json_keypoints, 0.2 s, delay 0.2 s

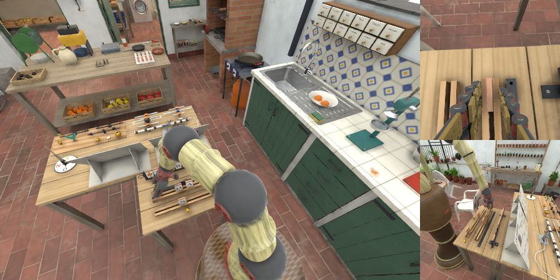R 576 254 95, 4 43 -90, 99 -11 -1, 26. Base. Camera 50 159 1101, 57 -30 -77, -46 -89 1
{"arm": {"points": [570.4, 202.9, 203.5, 552.7, 256.9, 95.3, 598.6, 251.7, 95.0]}, "base": [0.0, 0.0, 0.000]}

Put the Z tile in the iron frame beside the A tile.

{"arm": {"points": [570.5, 202.5, 203.6, 566.1, 255.0, 95.3, 586.2, 252.7, 95.3]}, "base": [0.0, -0.1, 0.000]}
